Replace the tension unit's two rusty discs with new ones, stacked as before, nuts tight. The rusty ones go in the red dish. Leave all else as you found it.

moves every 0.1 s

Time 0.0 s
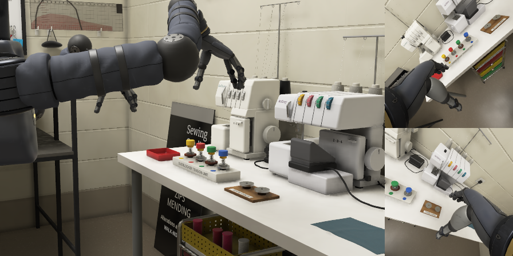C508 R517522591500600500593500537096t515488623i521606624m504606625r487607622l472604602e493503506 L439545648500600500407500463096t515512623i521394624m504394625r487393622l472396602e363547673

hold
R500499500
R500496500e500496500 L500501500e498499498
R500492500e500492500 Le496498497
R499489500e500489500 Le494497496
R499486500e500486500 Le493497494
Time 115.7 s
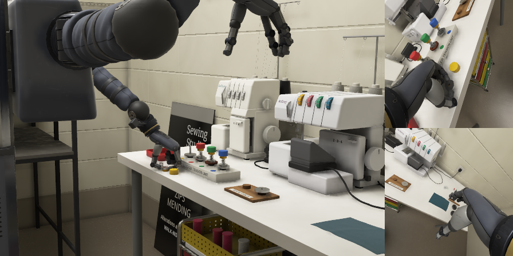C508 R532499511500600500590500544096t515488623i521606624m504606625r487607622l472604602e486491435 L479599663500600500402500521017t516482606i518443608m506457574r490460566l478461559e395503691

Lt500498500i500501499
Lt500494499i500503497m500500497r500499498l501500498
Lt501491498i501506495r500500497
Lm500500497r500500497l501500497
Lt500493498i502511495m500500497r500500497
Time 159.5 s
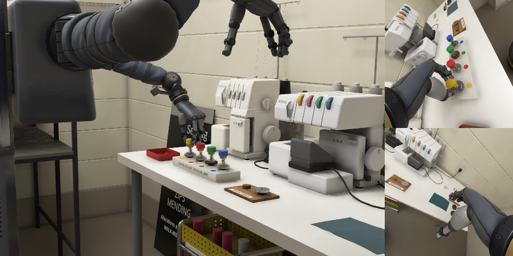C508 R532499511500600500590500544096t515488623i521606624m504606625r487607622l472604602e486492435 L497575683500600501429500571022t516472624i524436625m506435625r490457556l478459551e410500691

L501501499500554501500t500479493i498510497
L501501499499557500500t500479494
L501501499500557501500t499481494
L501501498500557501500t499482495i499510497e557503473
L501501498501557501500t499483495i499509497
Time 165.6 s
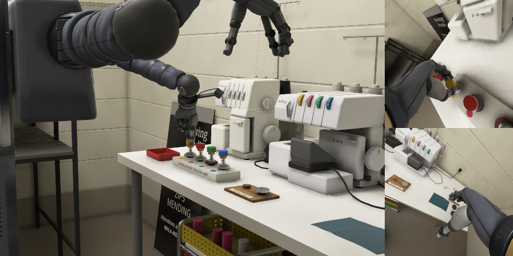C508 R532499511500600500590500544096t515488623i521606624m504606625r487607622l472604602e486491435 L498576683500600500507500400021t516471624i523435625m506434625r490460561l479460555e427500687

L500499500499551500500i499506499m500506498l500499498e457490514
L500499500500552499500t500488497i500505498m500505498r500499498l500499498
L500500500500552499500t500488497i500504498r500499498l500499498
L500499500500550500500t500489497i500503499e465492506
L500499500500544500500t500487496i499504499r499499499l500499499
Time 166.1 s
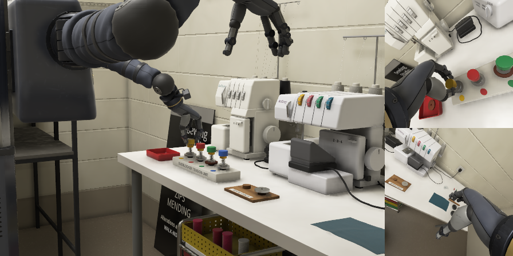C508 R532499511500600500590500544096t515488623i521606624m504606625r487607622l472604602e486492435 L497576683500600500423500437022t515472624i524436625m506435625r490459557l478459552e406496692

Re501499500 L501500500499539500500t500486496i499505499m500506498e487488501
L501500500499534500500r500499499
L501499500500529499500t500487497r500498499
L501499500500526499500t500485496i499506498
L501499501500524500500
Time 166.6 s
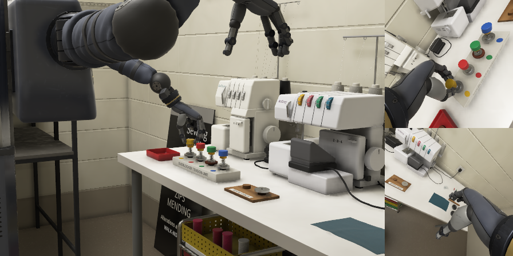C508 R532499511500600500590500544096t515488623i521606624m504606625r487607622l472604602e486491435 L497576683500600500400500497022t515472624i524436625m506435625r490457556l478458551e402491692

L502499501500525500500t499486496i499505498e501511501
L502499501500527500500t499487496i499505499
L501499501499530500500
L502499500499532500500
L502499500500537500500
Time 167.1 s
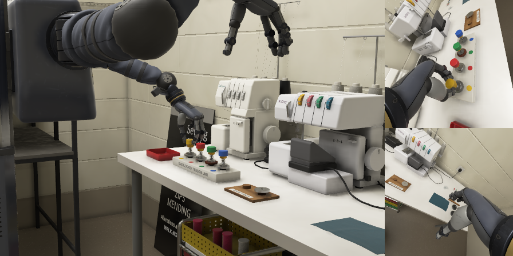C508 R532499511500600500590500544096t515488623i521606624m504606625r487607622l472604602e486491435 L497576683500600500414500550022t516472624i524436625m506435625r490457556l478458551e405498692

L502499500500545500500t498487497m500504499
L502500500499550500500
L502500499499552500500t497488497i499505499
L502500499500553501500t497489497e555506482
L502500499500553501500t496491498i499504499m500504499
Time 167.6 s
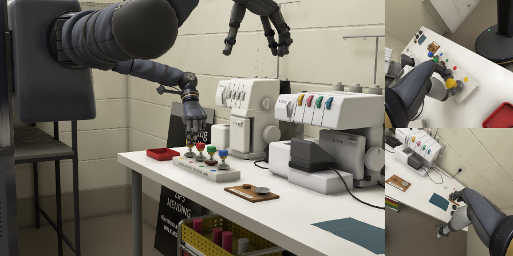C508 R532499511500600500590500544096t515488623i521606624m504606625r487607622l472604602e486491435 L497576683501600500485500599022t516472624i524435626m506435625r490457556l478458551e426505686

L502499498500553501500t496492498m500503499
L502500498500553501500t496493498i500503499
L502500498500553501500t496494498m500502499e541499473
L501499498501552501500t497495499r500501501l501500501
L501499497501546501500t497494498i499504499m500504498
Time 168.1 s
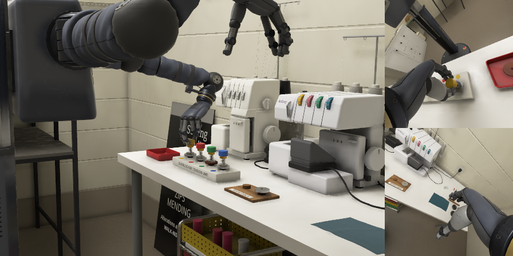C508 R532499511500600500590500544096t515488623i521606624m504606625r487607622l472604602e486491435 L497576683501600499566499575023t515472624i524435626m507433626r490457556l478458551e448505675

L501500497501538501500t498491498i499505499m500506498e514493491
L500500498500525501500t498490497i499506498r500499500
Lt498488497i499507498m500506498r500499499l500500499
hold
Lt499488497
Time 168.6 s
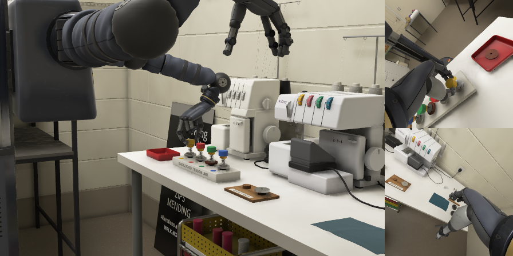C508 R532499511500600500590500544096t515488623i521606624m504606625r487607622l472604602e486491435 L498576683501600499593499537022t514471624i524435625m507434625r490457556l478458551e451503673

Lt499489497
L500499498501498501500t500495499i499503499m500503499
L500499498501495501500t500501500i500499500m500499500
L500500498500487501500t500502500i500498500m500498500
L500500498500476501500t500503500i500497500m500497500
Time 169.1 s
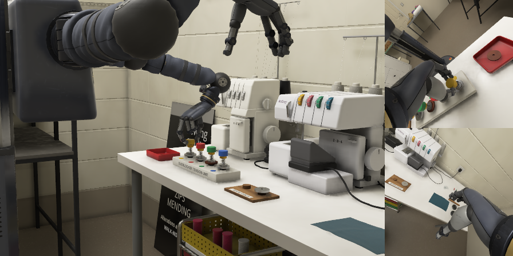C508 R532499511500600500590500543096t515488623i521606624m504606625r487607622l472604602e486491435 L498576683501600500589499545026t514473624i525433625m507432626r490457556l478458551e450504673

L499500499500464501500t500504500i500497500m500497500
L499500500500455500500t500503500e481505515
L499500501500451500500r500501502l500501501
L499500501500449500500i499499500r500502504l500502504e463500524
L499500500499448499500t501501500m499500500r500501503l500501503
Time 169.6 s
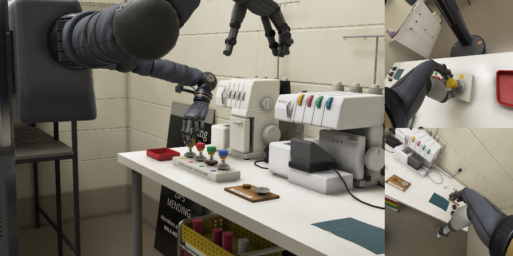C508 R532499511500600500590500544096t515488623i521606624m504606625r487607622l472604602e486492435 L498576683500600501528499596032t514476624i524430625m507429626r490458558l478459552e439506681

L499499500499448499500r500501506l501501505e450495525
L499499500500449500500
L499499499500449500500r500501505l501501504
L499500499500449499500r500500502l500500502e452490513
L498500500500450499500r500500502l500500502
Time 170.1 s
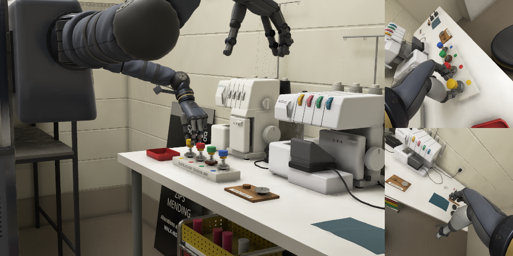C508 R532499511500600500590500544096t515488623i521606624m504606625r487607622l472604602e486492435 L498575683499600500438499578033t515477624i524429625m506429626r490460565l479461559e412502690

L499500499500456499500
L499501499500465499500e480485503
L500500499500470500500
L500500499500471500500
L499500499500473500500
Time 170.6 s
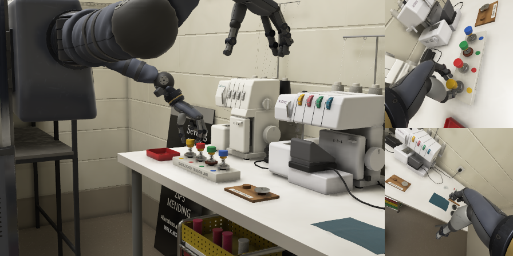C508 R532499511500600500590500543096t515488623i521606624m504606625r487607622l472604602e486491435 L497575683499600500404499528033t515477624i524429626m506429626r490459566l479461560e402495692

L500499499499474500500e496497501
L500500500500474500500
L500501500500473500500
L500500500500469500500
L500499501500464500500
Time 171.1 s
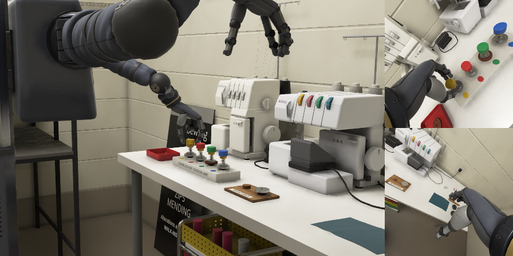C508 R532499511500600500590500544096t515488623i521606624m504606625r487607622l472604602e486491435 L497576683499600500404499472033t515477624i524429626m506429626r490459566l479461560e401495692

L501499501501459500500
L501500500501454500500e529504497
L501500500500450499500
L501499501500449500500
L500500500500448501500e544507489
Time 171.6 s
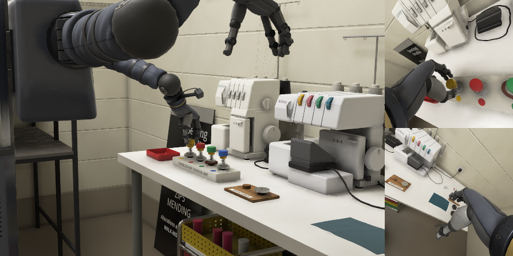C508 R532499511500600500590500544096t515488623i521606624m504606625r487607622l472604602e486491435 L497575683501600500458500409033t515477624i524429626m506429626r490459566l479461560e416499690

L500500500500448501500
L500500500500451501500
L499501499500459501500
L499501499500471501500e521504490
L500500499500485501500
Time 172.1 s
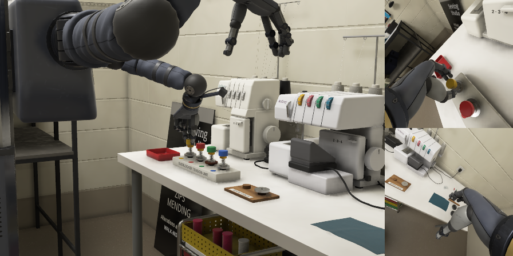C508 R532499511500600500590500544096t515488623i521606624m504606625r487607622l472604602e486491435 L497575683500600500535500406033t515477624i524429626m506429626r490459566l479461560e433504684

L500499500
hold
hold
Lt500495500i500505500m500506500
hold
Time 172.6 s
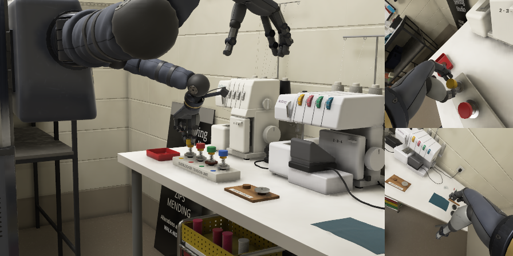C508 R532499511500600500590500544096t515488623i521606624m504606625r487607622l472604602e486491435 L497575683500600500539500408031t515476624i524430626m506430626r490459566l479461560e434503683

Li500505500
Lt500497499i500502499m500502499
Lt501485496i499507498m500507497r500500498l500500498
Lt502474491i498512496m500512494r500500497
L500500500500505499500t503472490i498513496m499513494l501500497
L500499500500517499500i498514496m499513495r500500497
L500499500500530500500t502474491i498513496r500500497l501499498
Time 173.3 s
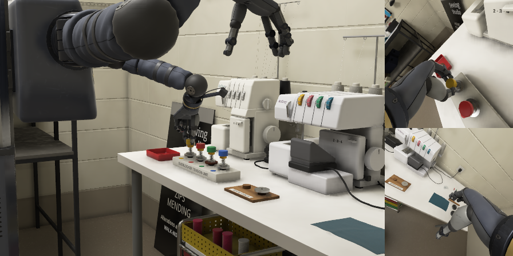C508 R532499511500600500590500544096t515488623i521606624m504606625r487607622l472604602e486491435 L497576683500600500528500404021t516471624i523435625m505435625r490460563l479461557e432503684

L500499501500542500500t502476492i499512497m500512496l500500498
L500499501500549500500t501479493i499510497m500510496r500500497l500500498e463489514
L500499500500551500500t500487496i500506498m501505498l500500498
L500499500500552500500t500489498i499504499r500500497l500499498
L500499500500552499500t499491498i499503499m500504499l500499498e458492508
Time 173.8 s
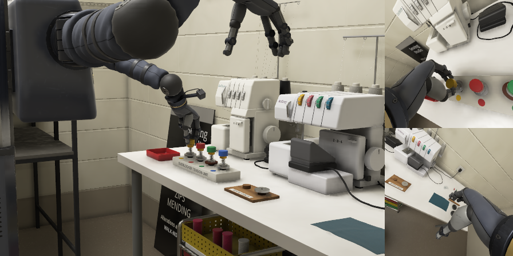C508 R532499511500600500590500544096t515488623i521606624m504606625r487607622l472604602e486491435 L497576683499600500453500412022t516472624i524435625m506435625r491460559l479460554e412499691

L500499500499550499500r499499498l500499498
L500500499499544500500t500490497
L500500499500539500500t500490497i500505499l500499499e487489502
L500500500500535499500t500488497i499506499m500506498r500499499
L500500500499530499500t500485496i499508498m500508497
